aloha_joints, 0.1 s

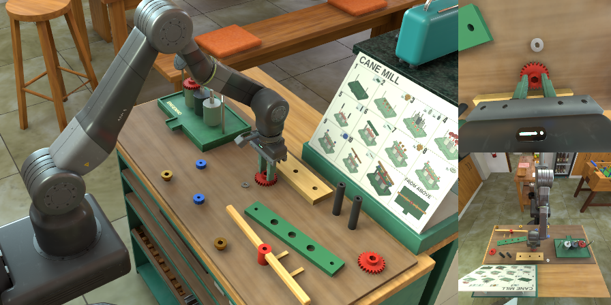R joints 2 51 78 0 51 -2, 612 -82 38, 0 0 -100, 0 100 0, 27. Torso joints 472. Base. Camera -90 -961 1019, 43 65 -63, 84 -54 1
[0.031, 0.882, 1.356, 0.004, 0.898, -0.033, 0.25, 0.472, 0.000, 0.000, 0.000]

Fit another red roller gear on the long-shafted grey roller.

[0.031, 0.873, 1.355, 0.004, 0.909, -0.033, 0.00, 0.472, 0.000, 0.000, 0.000]
